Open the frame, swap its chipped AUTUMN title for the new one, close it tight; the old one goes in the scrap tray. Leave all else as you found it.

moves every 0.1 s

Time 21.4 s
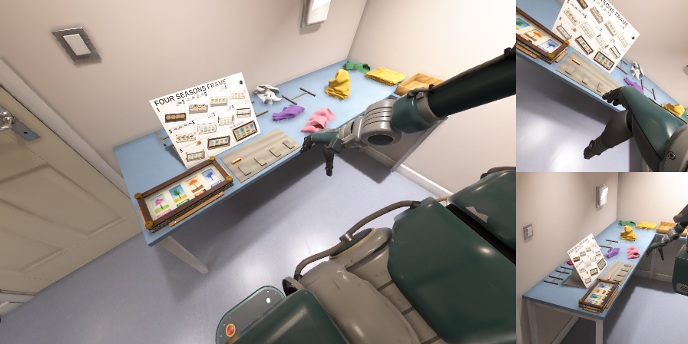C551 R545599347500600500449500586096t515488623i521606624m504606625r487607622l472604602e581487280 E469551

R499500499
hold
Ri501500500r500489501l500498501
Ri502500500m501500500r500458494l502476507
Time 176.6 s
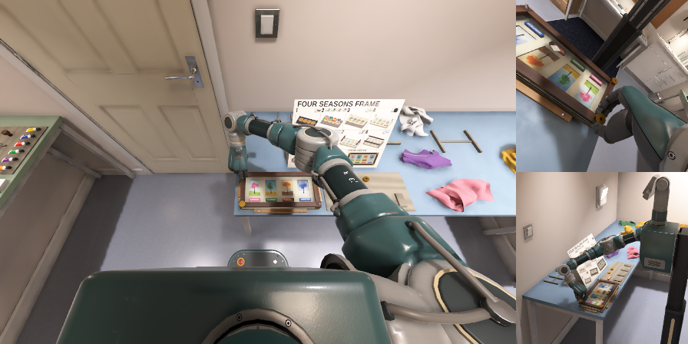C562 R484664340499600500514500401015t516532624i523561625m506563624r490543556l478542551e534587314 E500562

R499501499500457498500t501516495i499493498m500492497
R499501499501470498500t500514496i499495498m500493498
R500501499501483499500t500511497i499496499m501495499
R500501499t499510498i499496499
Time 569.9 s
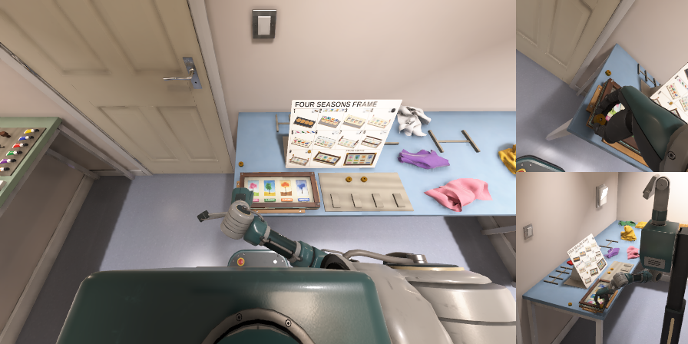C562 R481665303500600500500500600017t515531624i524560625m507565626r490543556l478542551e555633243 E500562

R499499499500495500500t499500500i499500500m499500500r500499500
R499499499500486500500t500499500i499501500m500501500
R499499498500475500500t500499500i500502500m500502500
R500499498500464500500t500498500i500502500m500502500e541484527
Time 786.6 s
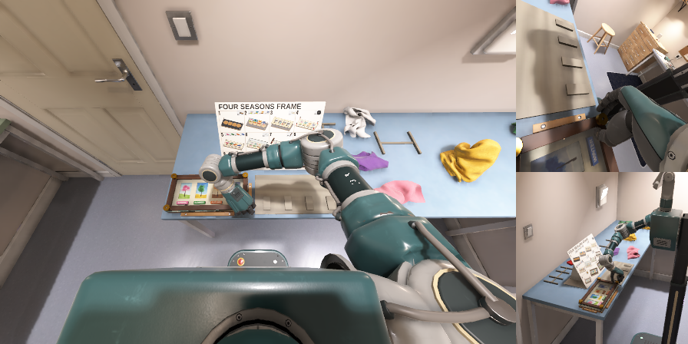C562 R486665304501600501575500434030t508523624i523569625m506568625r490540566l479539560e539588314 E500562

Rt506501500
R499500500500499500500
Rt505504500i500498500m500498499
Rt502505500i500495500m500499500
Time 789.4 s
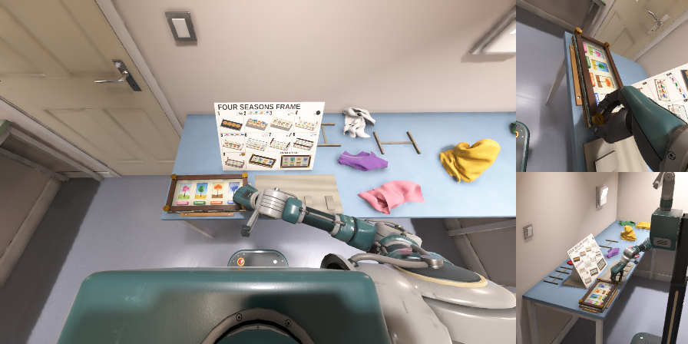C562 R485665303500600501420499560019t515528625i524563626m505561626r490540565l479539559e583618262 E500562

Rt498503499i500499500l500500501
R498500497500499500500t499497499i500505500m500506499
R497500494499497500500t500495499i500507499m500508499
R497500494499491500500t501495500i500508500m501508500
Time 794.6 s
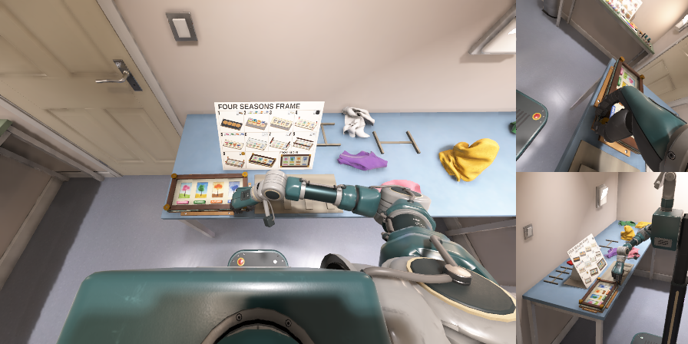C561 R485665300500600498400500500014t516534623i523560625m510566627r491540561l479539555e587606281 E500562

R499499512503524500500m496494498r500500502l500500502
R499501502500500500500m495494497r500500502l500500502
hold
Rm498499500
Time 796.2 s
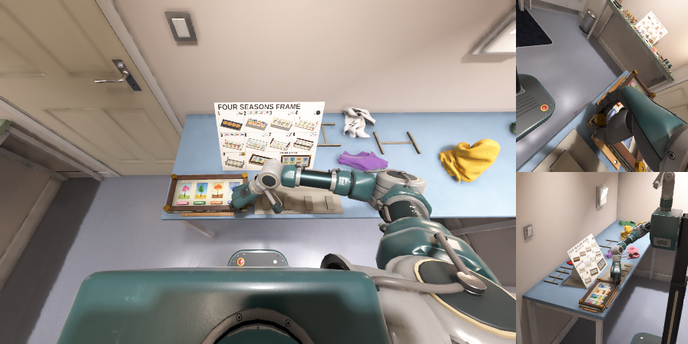C562 R486665302501600501409501459030t515525625i524569626m506571625r491540566l478539559e582598292 E500562

R499501499499449499500m501500501
R500501499499449499500
R500501499499449499500
R499501499500449498500
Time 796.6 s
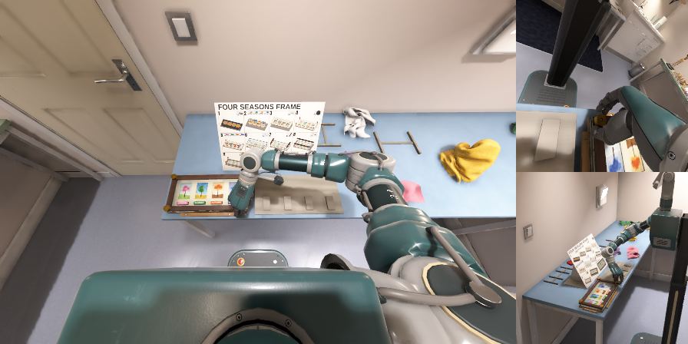C562 R486665302500600500462500408030t517524625i524569626m507570625r490540566l478539559e566596304 E500562

R497500500500448499500m500499500
R495500500500448499500t494501500
R494500500500449499500t490500500e455488515
R493500499500449500500t487497500e458488512
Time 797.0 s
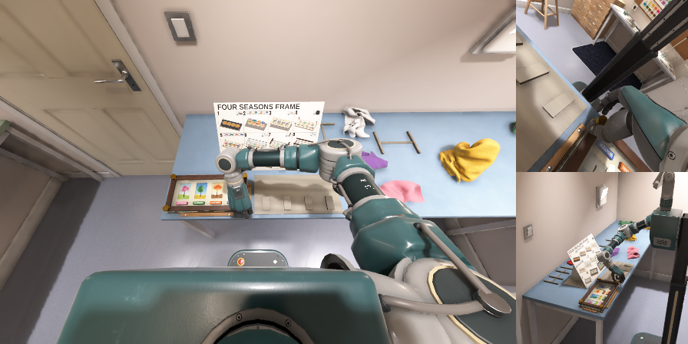C562 R486666302501600500535500406023t526531624i524569626m507570625r491540566l478539559e547592311 E500562

R492500499500456500500t485493501e466490508
R492500497499467500500t483488502
R496501498500480499500t486491500
Rt491493500
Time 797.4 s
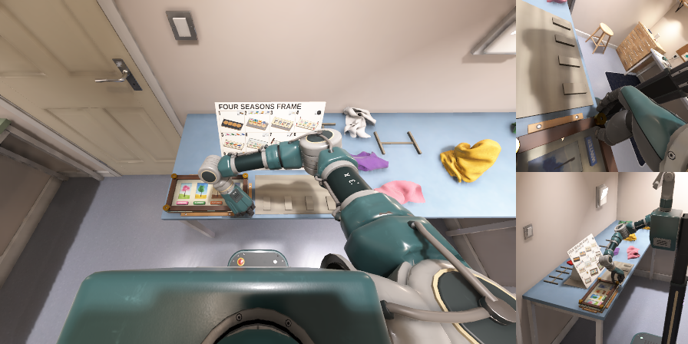C562 R485665303501600500575500434031t511523624i524569626m507570625r491540566l478539559e538588314 E500562

R501500499500498500500t502500500
Rt507503501
Rt507503500
hold
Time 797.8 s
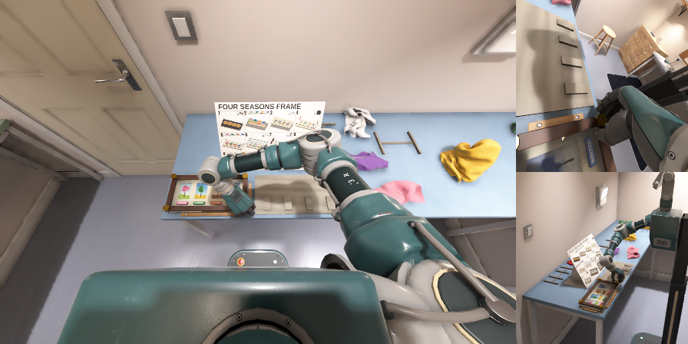C562 R485665302500600500577500436031t513523625i524569626m507570625r490540566l478539559e538588313 E500562

hold
R499499498
hold
hold
Ri500498500m499499500
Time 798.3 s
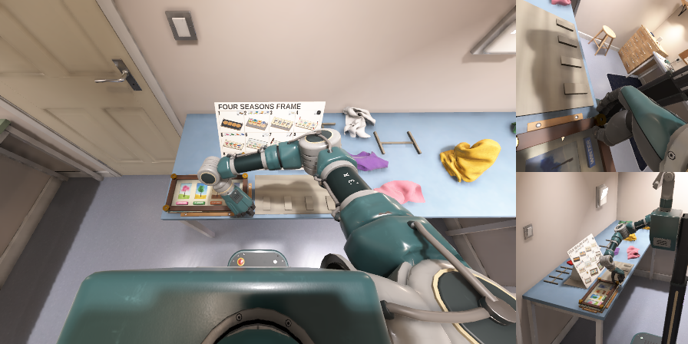C562 R485665302501600500577500436029t515524624i524569626m507570625r491540566l478539559e538588313 E500562

R499500500t500504500i500494500m499495500
R498500501500501500500m500495500
R499500500500504500500m500495500
R499500499500508500500t500504500m500499499
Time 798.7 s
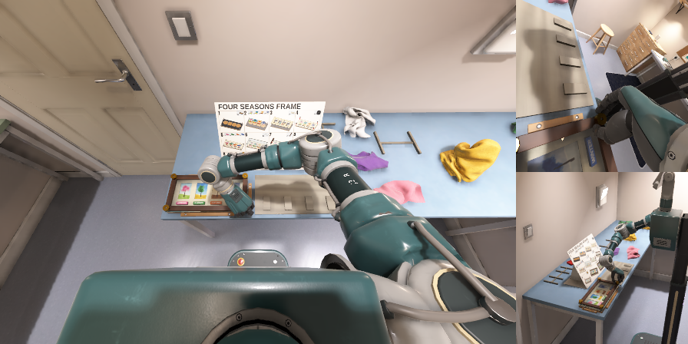C562 R485665303501600500574499433021t515528624i524564626m506566626r491540566l478539559e538589313 E500562

R500500499501518500500t501502500i500496499m500497499
R500500499501528500500t501510498i499493498m500494498r500501498l501500498
R501500499500540501500t503518494i498489496m500489496r500500497
R501500499500548501500t506524491i498488496m499488495l501500497e537508491
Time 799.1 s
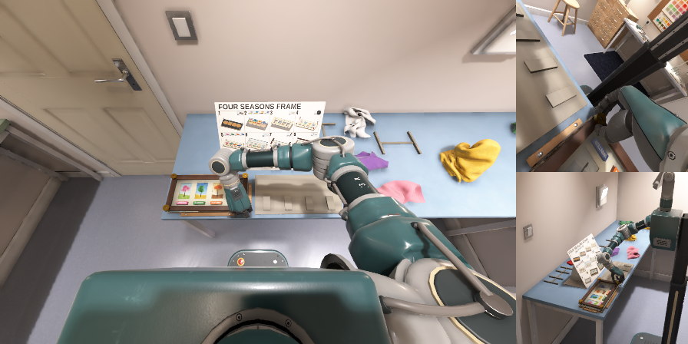C562 R486665302500600500534500406017t508531623i524561625m507565625r491540563l479539558e546592311 E500562

R501500499500552500500t508518494i498490497m499490496r499500497
R501499499500553500500t513513496i498492497m499494497r499500497l501500498
R502499498500553501500t516511497m500496498r500500497l500500498
R503499497500553501500t517508499i498493498m500499500r500500497l500500498e549505478
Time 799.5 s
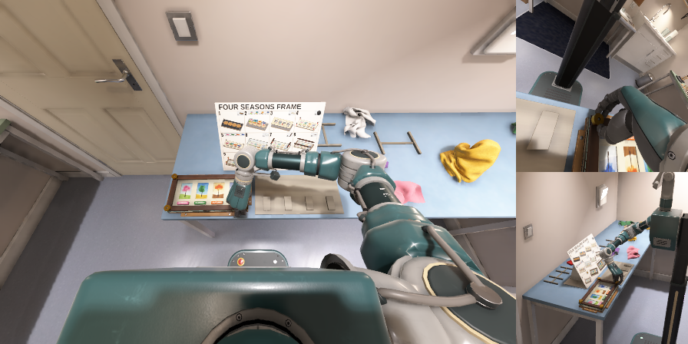C562 R485665302500600500458500409016t507532623i524561625m507565625r490540560l479539555e564596304 E500562

R502500497500553500500t516511497m500495498l500500498
R502500496500553500500t516520494i498491497m499488495r500501498l500501498
R500500497501553501500i499493498m498484494r500501498l500501498
R497500499501552501500t507523492i499495498m497480492e530515463
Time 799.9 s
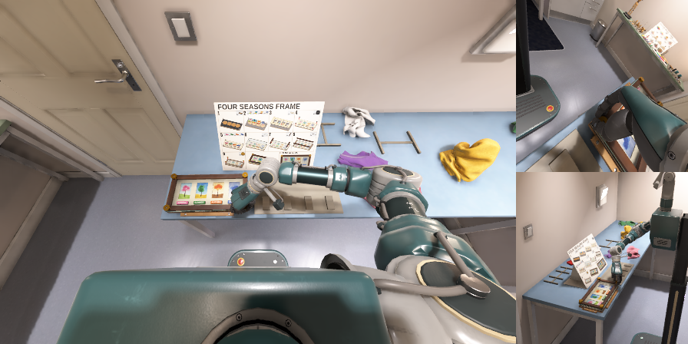C562 R485665300501600499406501465003t523543620i522554623m508568626r490541558l478540552e581598294 E500562

R496499503502551501500t496513494i500496498m498484494r500501499l500501499e521525455
R498498507503551501500t492487505i501507502m498495499r500499509l500499507e513529450
R499498510503551500500m498496499e503532448
R501498512503536500500m497496499e498522464
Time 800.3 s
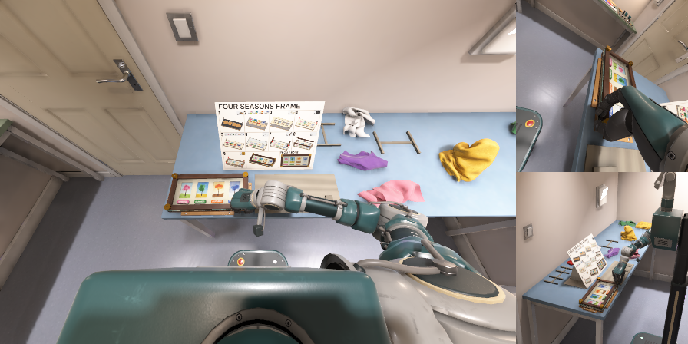C561 R484665300500600499406501535013t516534624i523561625m508563625r490540565l478539558e586611275 E500562

Rm496495498r500500502e499508486
Rm498497499
Rm499496499
Rm499496499
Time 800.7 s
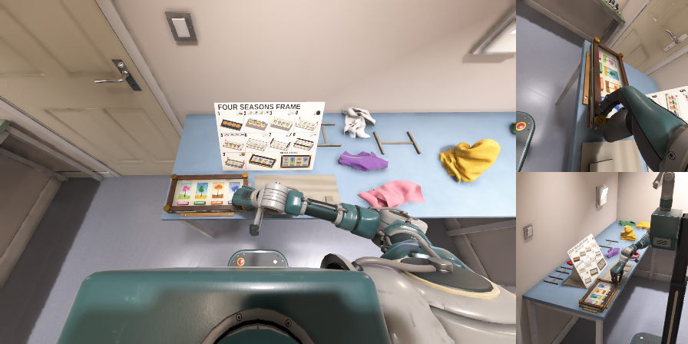C562 R485665301500600500409500541018t516530625i523562625m506564626r490540566l478539559e586613269 E500562

Rt498502499
R499500498500499500500t498496499i500506500m500502499
R499500498500497500500t498494499i500507500m500504499
R499500498500489500500t499494499m500505499
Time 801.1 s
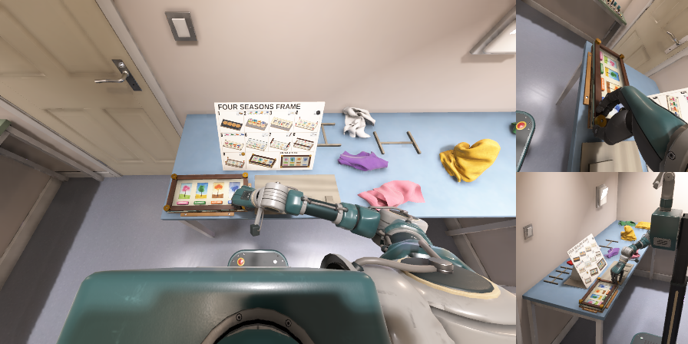C562 R485665301500600500407500537026t514526624i523568625m505566625r490540566l478539559e586613270 E500562

R499500498500480500500t500497500m501504500
R499500500500469500500t501500500m501502500
R500500500500460499500
R500500500500455499500e489475541
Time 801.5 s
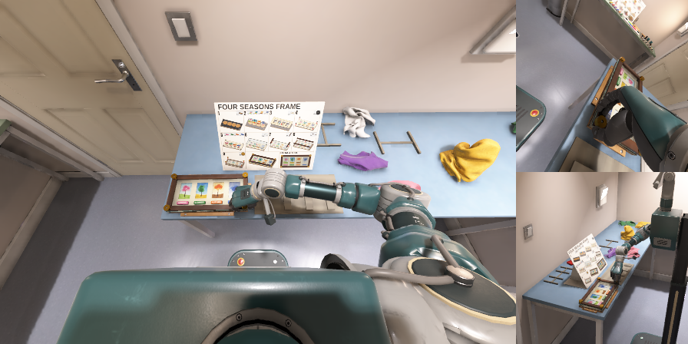C562 R485665301501600501401501488029t515525624i523569625m506569625r490540566l478539559e586604283 E500562

R500500500500453500500
R499500500499453500500m500500501
R499500500499453499500
R499500500500452499500
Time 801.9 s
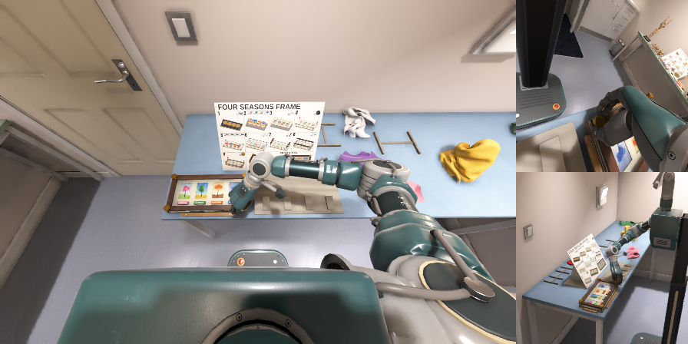C562 R485665302500600501432500426028t515525624i523569625m506568625r490540566l478539559e576598297 E500562

R499500500500452499500
R499500500500453499500m500502501
R498500500500453499500
R498501500500453498500
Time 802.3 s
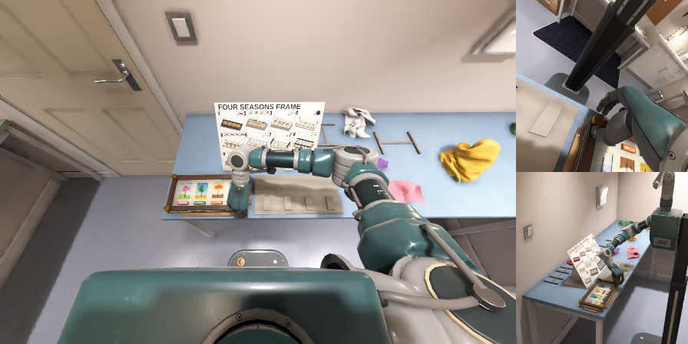C562 R485665302499600501496501400029t516525624i523569625m506569626r490540566l478539559e560595307 E500562

R498501500500453498500
R497501500500453499500t498499501e461490512
R497501499500453499500
R498501499500460499500
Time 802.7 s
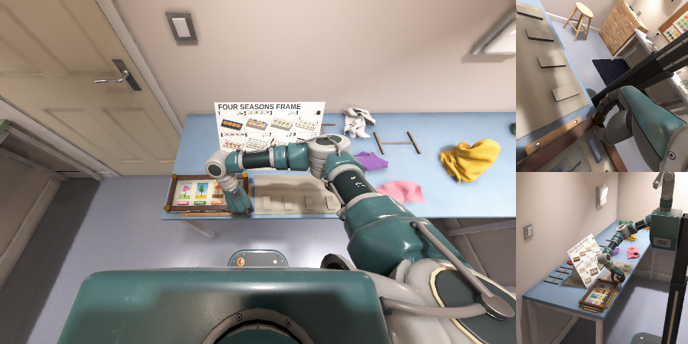C562 R485665302499600500561500421029t515525625i523569625m506569626r490540566l478539559e543591312 E500562

R498500499500471499500m500500499
R499499499501483499500
R499500499501493499500
Rt501500499
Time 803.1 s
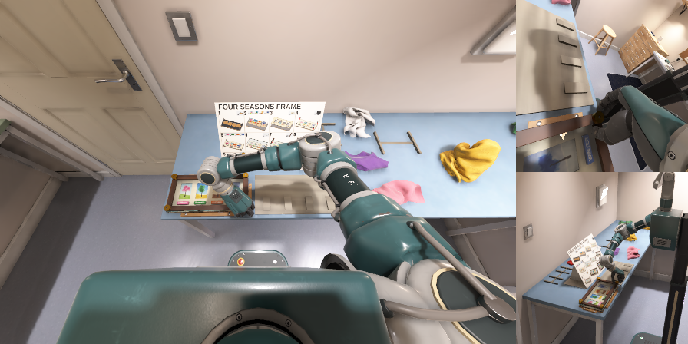C562 R485665302500600500577500436029t514524625i523569625m506569625r490540566l478539559e538589313 E500562

R499500499500500500500
Rt500502500i500499500
Rt500504500i500495500m500496500
hold
R500500499500503500500t500500499i500499500m500496501
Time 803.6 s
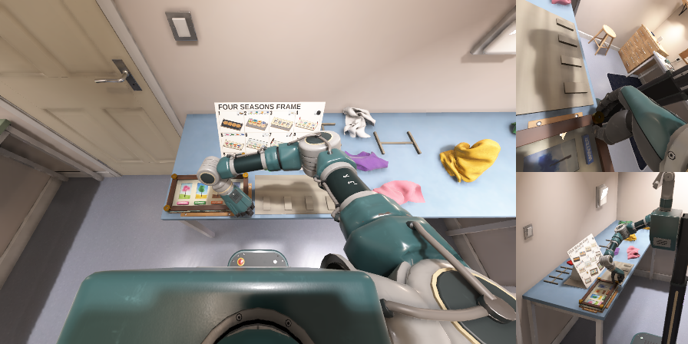C562 R485665302500600500576500435025t515526625i524567626m506566625r490540566l478539559e538590313 E500562

R500500499500505500500t500501499i500498499m500501500
R500500499500513500500t500508498i500495498m500498499r500501499
R500499499500524500500t501517496i499490497m500494497r500500497l501500498e514503498
R500500499500536500500t502524493i498487497m500490496
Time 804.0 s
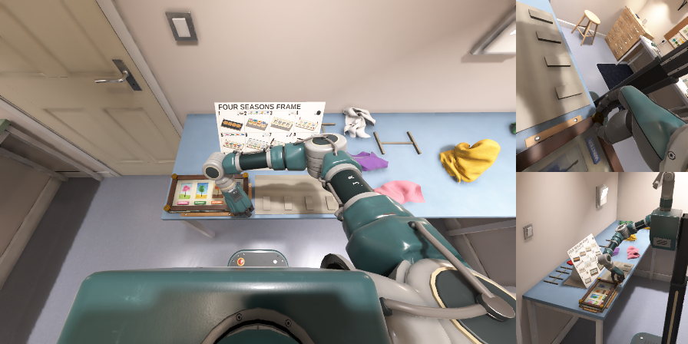C562 R485665302500600500561500421018t515531623i524565625m506563624r490540565l478539559e541591312 E500562

R501500498500546501500t502517494i498490497m500493497r500500497l501501497
R501499497500551501500t503513496i499491498m500496499r500500497e541510489
R501499497500552501500t508516495i499491497m499495498r500500497l500500498
R501499497500552500500t512518494i498490497m499494498r500500497l500500498
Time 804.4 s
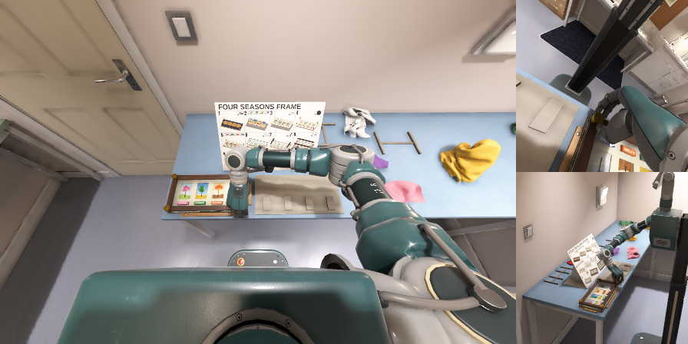C562 R485665302500600501484501401013t509533623i524562625m506560623r491540561l479540555e558595307 E500562

R502499497500552501500t512521493i497489497r500500497l500500498
R501499496500552501500l500501498e546506475
R501499495500553501500t513522492i498486496m500494498r500501498l500501498e543504473
R500499495500552501500t514520493i498487496l500501498
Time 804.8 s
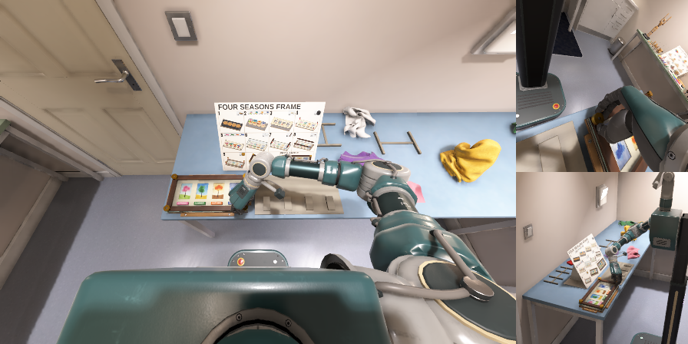C562 R485665301501600501418501442011t507534622i525562625m505560623r491540558l479541553e576598297 E500562

R499499494500551501500t516517495i498490497m500496499r499501498l500501498
R498499494500550501500t515509498i497493498m501500500e524522457
R497498494500550501500t514506499i498495498m500501500r499501499e516531449
R496498495500551501500t514503500i498498499m500502501r500502500e505534446
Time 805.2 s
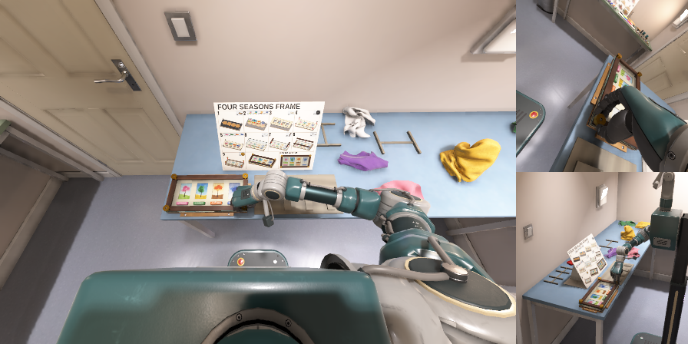C562 R485665301501600499401501513016t510531624i525560625m506564625r490541556l478542551e586606280 E500562

R495498498501553501500t510503500i498500500r500501501l500499501
R496499500501553500500t505506499i499501500m500497499r500500502l501499502
R497499501502553500500t502511497i499497499m500494498
R498499502502554500500t501516495i499493498m500490496
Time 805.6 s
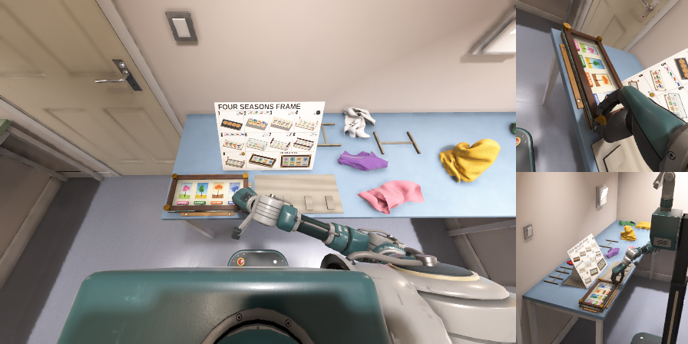C562 R484665301500600499431501572015t518532624i523560624m506565625r490542558l479541553e579622256 E500562

R498499502501554500500t500517494i499493498m500489496r500501499l500501499e449530451
R498499502501548499500t501517494r500501498
R500499501501535499500t502516495i500497499m499488495l500501498
R502500500501521499500t499506499i500501501m499491497r500501498
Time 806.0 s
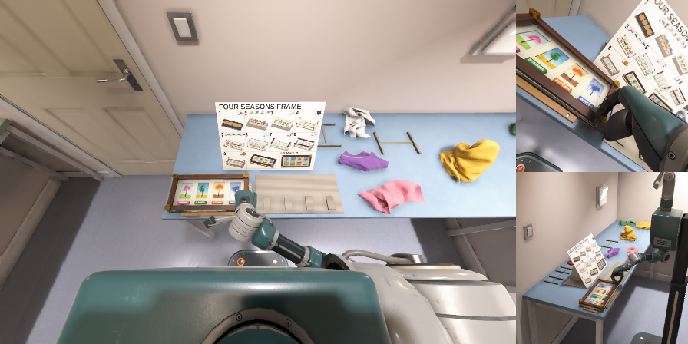C562 R484665301498600500495500600003t519541621i522554623m507565626r490543557l478542551e560632240 E500562

Rt498501500m499492497
R503501499500502498500i500502501m500494498
Rt496497501i501502500m500495498
Rt496495501i501503500m500496498r500499501l500499501
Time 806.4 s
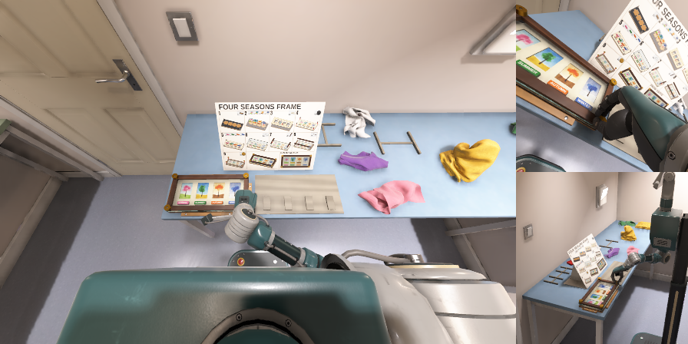C562 R484665301499600500500500600005t520540622i523557624m507565626r490543556l478542551e557633238 E500562

R502502498500499499500m499497499r500499502
R501502498500497499500t495491502i500505501m499500499l501498503
R501502498500491499500t495487502i500509501m499503499r500498506l500499504
R501502498500481499500t495486503i500509501m500504500r500499504l501498506e524494514
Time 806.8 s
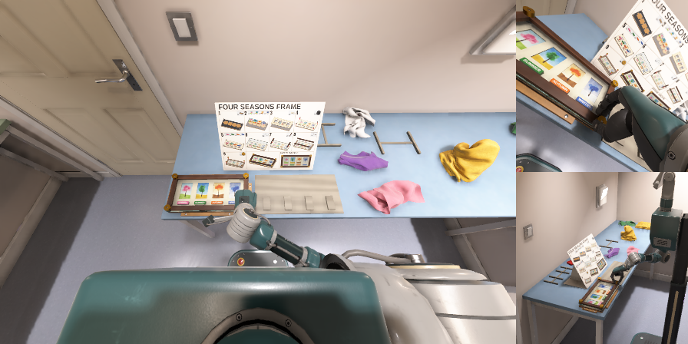C562 R484665301500600500491500600019t518532623i523564625m506566625r490541560l478540554e558632239 E500562

R501502498500469499500t495487502m500504501
R500500498500456499500t498495500m500502500r500500502l501499504
R499499498500448499500e551472547
R500499498500446500500t500501500r500500502
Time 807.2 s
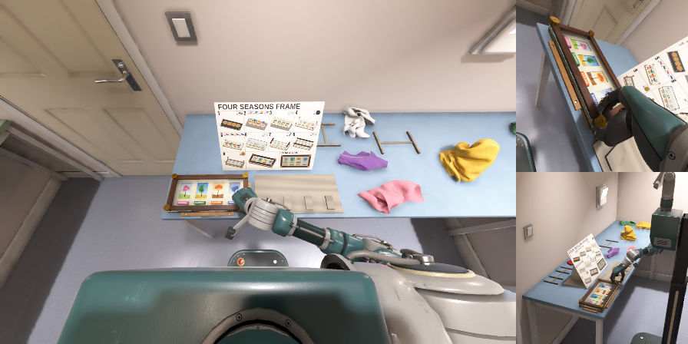C562 R484665301501600501432500573029t515524624i523568625m506569625r490541563l479539559e576625253 E500562

R500500498499445500500r500500502
R500500498499445500500r500500502
R501500500499446500500
R501500500499448500500
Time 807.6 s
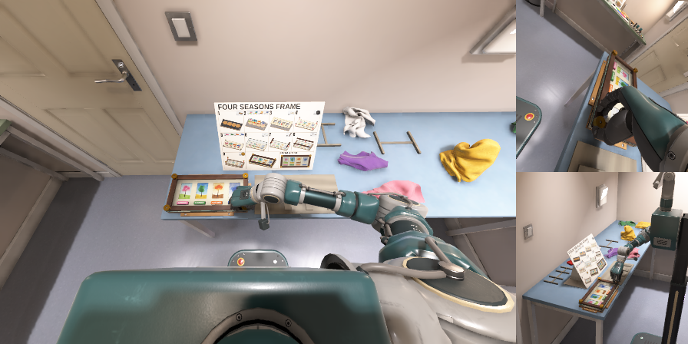C562 R484665301501600501400501503029t515525625i523569625m506569625r490541565l479539560e586608278 E500562

R501500500500448500500i501501500e488473545
R501500500500447500500
R500500500499446500500m500500501r500499501
R499500500499446500500
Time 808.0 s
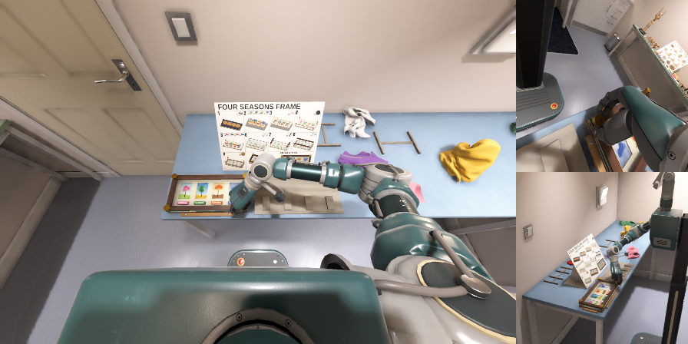C562 R485665302500600501427501431029t515525625i524569625m506568625r490540566l479539560e577599295 E500562

R498500500499445499500
R498500500499445499500
R497500501500446500500m501502501
R496499501500446500500t494501499
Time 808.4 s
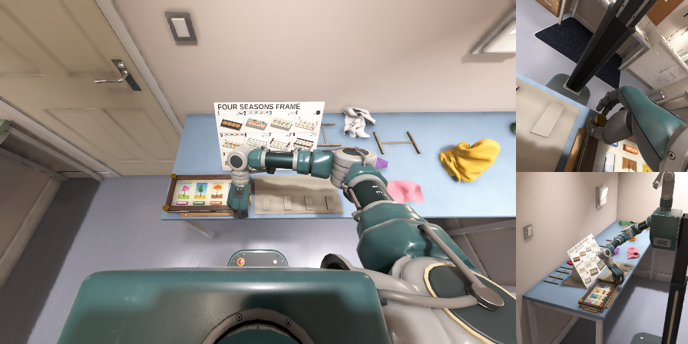C562 R486665302500600501498501400028t524526624i524569625m506569626r490540566l479539560e559596306 E500562

R495499501500445500500t490500499e452487518
R492499500500445500500t487498500e453486515
R491499499500450500500t482495501e460488510
R493500498500462499500t484494501m499500499
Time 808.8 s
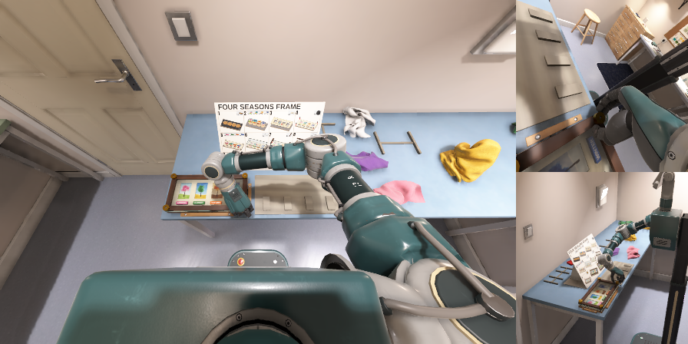C562 R484665302500600501566501425029t513525624i524569625m507569626r490540566l479539560e541591312 E500562

R499500499500476499500t496497500
R501499499500489500500t503500500
Rt505501500
R500500499
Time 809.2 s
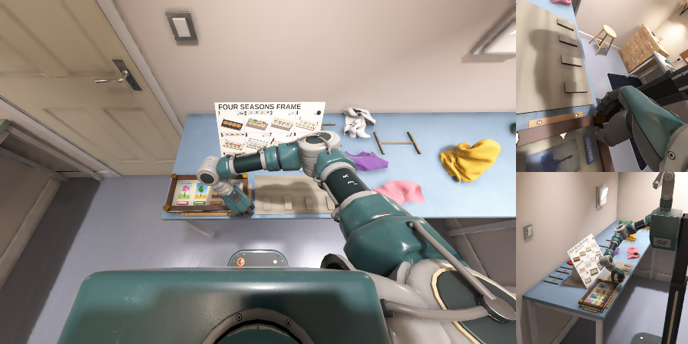C562 R484665302500600501577500436030t514524624i524570625m506569625r490540566l479539560e537590313 E500562

hold
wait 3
R500500500
hold
hold
